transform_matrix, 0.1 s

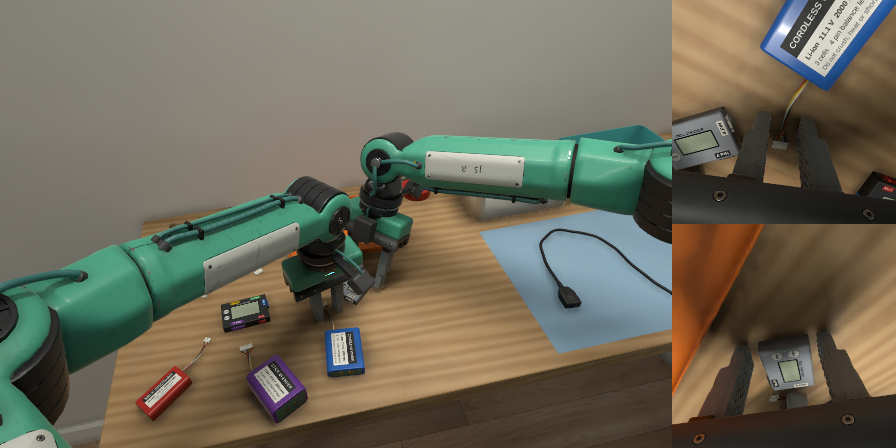R 702 41 18, -21 29 -93, -80 -60 -1, 52. L 650 122 18, -1 0 -100, -18 98 0, 22. Camera 215 204 595, 72 -18 -67, -29 -95 -6
right matrix: 0.564 -0.799 -0.209 0.702 -0.746 -0.601 0.288 0.041 -0.356 -0.007 -0.935 0.018; gripper: 0.052
left matrix: -0.984 -0.176 -0.006 0.650 -0.176 0.984 0.002 0.122 0.006 0.003 -1.000 0.018; gripper: 0.022

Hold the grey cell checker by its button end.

right matrix: 0.564 -0.799 -0.208 0.702 -0.745 -0.601 0.288 0.041 -0.355 -0.007 -0.935 0.018
left matrix: -0.985 -0.175 -0.005 0.651 -0.175 0.985 0.002 0.123 0.005 0.003 -1.000 0.015
